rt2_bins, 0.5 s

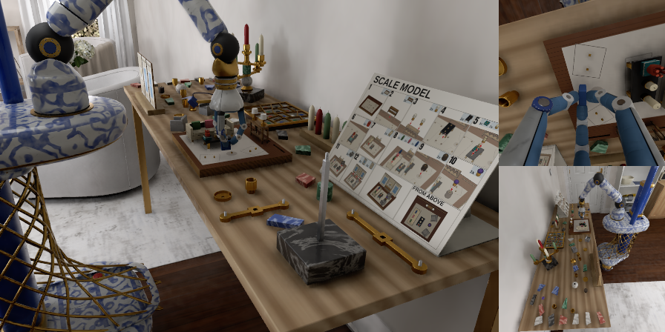R 454 -214 840, 0 0 -100, 72 69 0, 12, tips 0 -13 147, 13 8 146, -12 7 146. Base. Camera 21 -1189 1231, 42 81 -40, 89 -46 0

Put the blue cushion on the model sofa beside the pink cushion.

0 149 184 172 128 129 142 255 128 128 128 128 128 128 128 128 128 128 128 128
